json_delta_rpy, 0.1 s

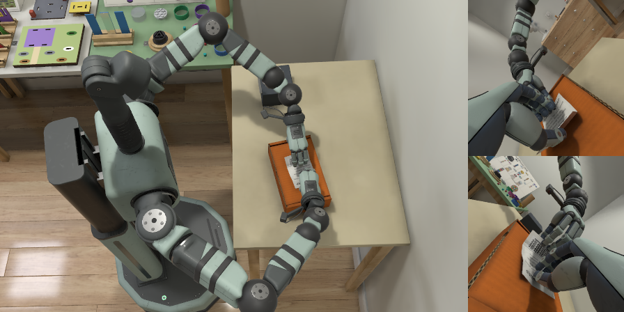R 499 -108 881, 13 46 -88, 21 85 48, 0, tips 13 35 104, 18 47 105, 3 47 105, -11 47 102. L 494 -46 906, 2 -30 -95, 13 95 -29, 31, tips 12 -13 104, 18 -57 106, 3 -56 105, -10 -55 102. Base. Camera 208 -635 2155, 8 46 -88, 96 -26 -5

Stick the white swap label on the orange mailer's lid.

{"right": {"grip": 0.25}, "left": {"position": {"x": -0.1, "y": 2.0, "z": -4.0}, "rotation": {"roll": 2.5, "pitch": -0.2, "yaw": 0.0}, "grip": 0.50}}
